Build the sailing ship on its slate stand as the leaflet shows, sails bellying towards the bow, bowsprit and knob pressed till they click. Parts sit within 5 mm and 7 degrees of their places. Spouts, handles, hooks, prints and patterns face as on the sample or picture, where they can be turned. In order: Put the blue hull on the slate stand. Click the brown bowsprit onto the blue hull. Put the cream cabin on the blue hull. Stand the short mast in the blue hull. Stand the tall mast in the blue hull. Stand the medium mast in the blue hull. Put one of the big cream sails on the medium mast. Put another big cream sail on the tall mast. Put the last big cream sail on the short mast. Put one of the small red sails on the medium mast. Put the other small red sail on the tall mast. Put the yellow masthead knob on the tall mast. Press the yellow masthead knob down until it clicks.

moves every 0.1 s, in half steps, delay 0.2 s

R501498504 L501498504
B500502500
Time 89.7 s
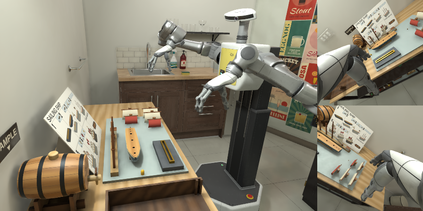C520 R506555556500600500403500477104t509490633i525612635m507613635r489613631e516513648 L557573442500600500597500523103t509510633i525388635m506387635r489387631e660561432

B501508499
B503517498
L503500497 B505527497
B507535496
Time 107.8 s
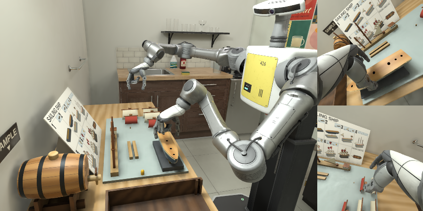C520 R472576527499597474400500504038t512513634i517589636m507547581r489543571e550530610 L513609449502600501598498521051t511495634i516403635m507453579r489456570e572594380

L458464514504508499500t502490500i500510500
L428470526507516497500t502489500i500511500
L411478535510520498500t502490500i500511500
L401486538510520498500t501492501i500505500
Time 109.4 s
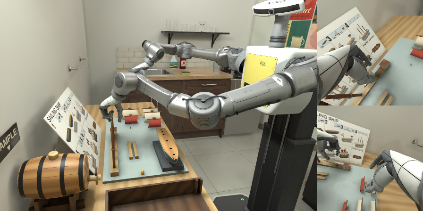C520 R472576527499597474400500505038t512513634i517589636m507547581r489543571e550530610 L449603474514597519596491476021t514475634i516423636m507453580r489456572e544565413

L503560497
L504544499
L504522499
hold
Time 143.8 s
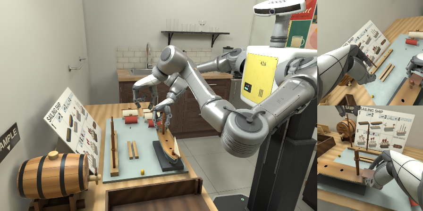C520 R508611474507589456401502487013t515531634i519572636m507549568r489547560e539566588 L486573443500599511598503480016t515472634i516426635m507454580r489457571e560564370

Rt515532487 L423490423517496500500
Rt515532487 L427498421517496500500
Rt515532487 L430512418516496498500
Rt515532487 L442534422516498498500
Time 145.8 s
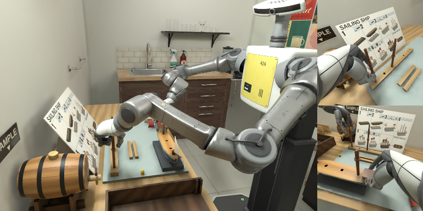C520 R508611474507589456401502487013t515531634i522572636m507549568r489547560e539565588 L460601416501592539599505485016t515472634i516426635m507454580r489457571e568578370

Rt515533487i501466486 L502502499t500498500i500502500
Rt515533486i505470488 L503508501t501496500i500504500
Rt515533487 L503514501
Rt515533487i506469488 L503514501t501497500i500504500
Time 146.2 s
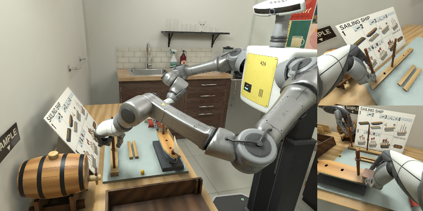C520 R508611474507589456401501487013t515531634i516572635m507549568r489547560e539565588 L460602416501592539599505485015t515472634i516427635m507454580r489457571e568578370

Rt515533487 L503510501t500497500i500504500
Rt515533487 Li500504500
Rt515533487 Lt500497500i500504500
Rt515532487 Li500504500
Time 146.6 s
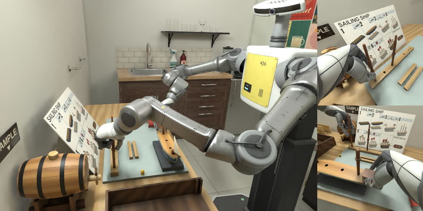C520 R508611474507589456401501486013t515531634i516572635m507549568r489547560e539565588 L460605416501592539599505485008t516467634i517431635m507454580r489457571e568579370

Rt515532487i505468487 Lt500497500i500504500
Rt515532487 Lt500497500i500504500
Rt514532487 Li500505500
Rt515533487i506469488 Lt500497500i500505500
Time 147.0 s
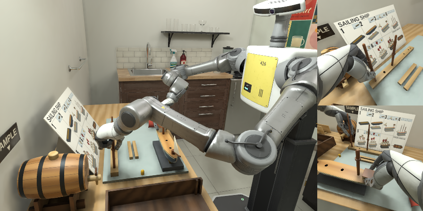C520 R508611474507589456401501487013t515531634i516572635m507549568r489547560e539565588 L460605416501592539599505485003t516464634i517436635m507454580r489457571e568579370

Rt515533487 Li501505500
Rt514532487 Lt500499500i501503499
Rt514532487 Lt500494498i501506497m500499499r500500499
Rt514532487i505468487 Lt501490497i502510496m500500496r500500497
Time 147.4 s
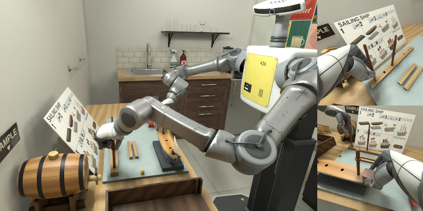C520 R508611474507589456401501487013t515531634i516572635m507549568r489547560e539565588 L460605416501592539599505485000t516463634i517440636m507454580r489457571e568579370

Rt514532487 Lt501489496
Rt514532487 L501492502t501489497i502510497m500500497r500500497
Rt514532487 L501478502t501490497m500500497r500500497
Rt514532487 L503464501t501490497i501511496m500500497r500500497
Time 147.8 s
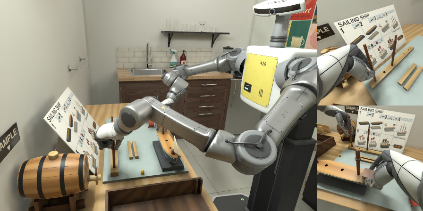C520 R508611474507589456401502487013t515531634i517572635m507549568r489547560e539565588 L460605416502592539599505485000t517462634i518440635m507453576r489457568e568579370

Rt514532487 L504454500t501490497m500500497r500500497
Rt514532487 L510440503t501490497m500500497r500499497
Rt514532487 L519424510
Rt514532487 L538422522t501490497m500500497r500499497
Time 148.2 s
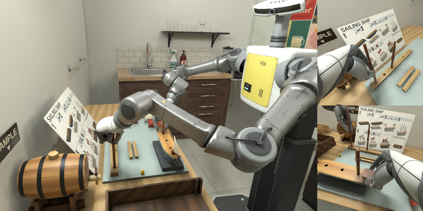C520 R508611474507589456401502487013t515531634i517572635m507549568r489547560e539565588 L460597416501592539599505485000t517462634i518441635m507453573r489457565e567577369

Rt514532487 L564436537500502500500
Rt514532488 L583458547
Rt514532488 L592476554501504497500t501490497m500499498r500499499e526514479
Rt514532487 L597488557501504497500e527516481
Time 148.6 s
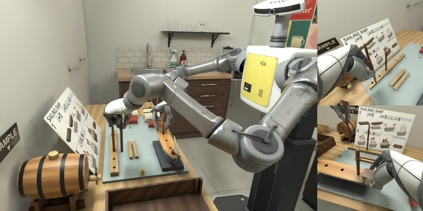C520 R508611474507589456401502487013t515531634i517572635m507549568r489547560e539565588 L470583422501592539599505485000t517462634i518441635m507453570r489455561e568573365

Rt514532488 L600492558501504497500
Rt514532488 L600492558501504497500t501490497m500499499r500499499
Rt514532488 L600492558501506497500
Rt514532487 L597494557
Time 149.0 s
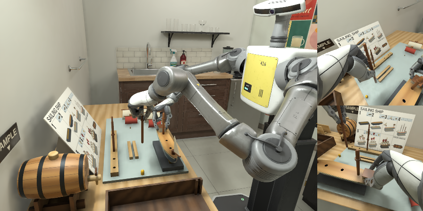C520 R508611474507589456401502487013t515531634i517572635m507549568r489547560e539566588 L489581434502592539598505483000t517462634i518441635m507452568r489454561e575577361

Rt514532487 L592502554501504497500
Rt514532487 L572514543
Rt513532488 L547528527
Rt513532488 L522528513
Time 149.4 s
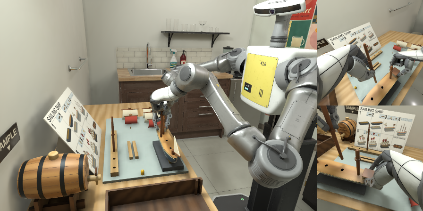C520 R508611474507589456401502487013t515531634i517572635m507549568r489547560e539566588 L508580445503592539598505481000t517462634i518441635m507451568r489454560e579582360

Rt513532488 L508516505499502498500
Rt513532487
Rt513532487
Rt513532488
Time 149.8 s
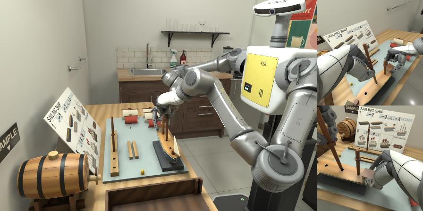C520 R508611474507589456401502487013t515531634i517572635m507549568r489547560e539566587 L512585447504592539598504480000t517462634i518441635m507451568r489454560e581586361

Rt513532488
Rt513532488
Rt513532487
Rt513532487
Rt513532488 L501500502
Rt513532488 L499504503501502497500
Rt513532488 L499508503
Rt513532488 L501508502
Rt513532488 L503510501
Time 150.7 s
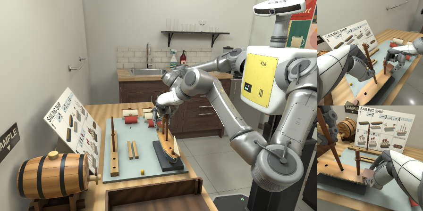C520 R508611474507589456401502487013t515531634i517572635m507549568r489547560e539566587 L512585448505592539598503479000t517462634i518441635m507451568r489454560e581586361

Rt513532488 L502512499
Rt513532487 L500516500
Rt513532487i505467486 L500520500
Rt513532487 L501524502
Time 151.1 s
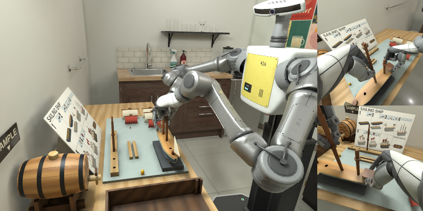C520 R508611474507589456401502487013t515531634i517572635m507549568r489547560e539566587 L512587448506592540598503479000t517462634i518441635m507451568r489454560e582587362

Rt513532488 L501522502
Rt513532488i505468487 L503520501
Rt513532488 L502520499
Rt513532488 L502518499
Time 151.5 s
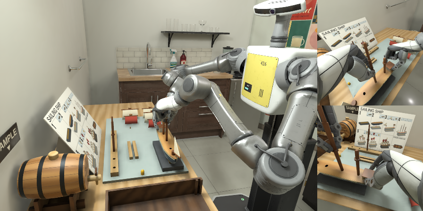C520 R508611474507589456401501487013t515531634i517572635m507549568r489547560e539566587 L512590448506592540598503479000t517462634i518441635m507451568r489454560e583588362

Rt513532487
Rt513532487 L503504501
Rt513532487 L503498501
Rt513532488 L503496501
